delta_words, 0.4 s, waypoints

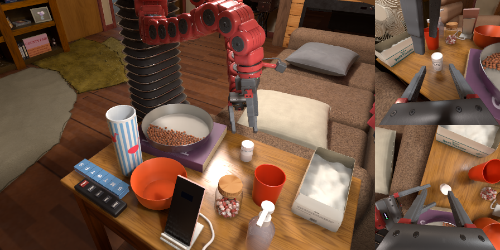R 197 444 636, 19 98 -11, -36 -4 -93, 54. L 182 512 665, 0 41 -91, -100 0 0, 60. Camera 581, -1 59 80, 100 1 0

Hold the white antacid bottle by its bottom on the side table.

R down 1 L right 1 down 51 near 65 tipaway 0
